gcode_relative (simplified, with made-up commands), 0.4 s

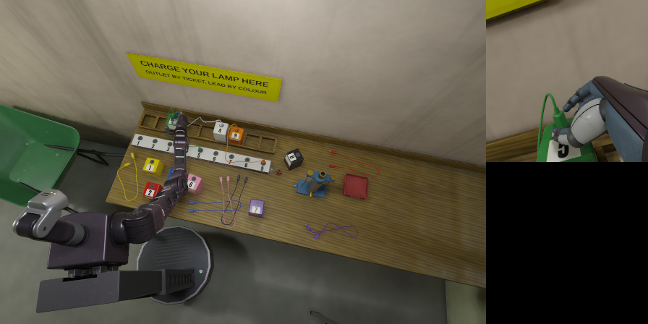R 712 -212 125, 71 55 -44, 67 -71 21, 16, tips 13 19 104, 13 60 105, 5 36 62, -9 34 56, -18 33 50. Base. Camera -108 -501 1387, 37 -3 -93, -12 -99 -1

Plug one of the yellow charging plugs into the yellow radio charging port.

G91 G1 X-23.7 Y-5.2 Z40.9 A-9.5 B7.0 C1.8 S16.5
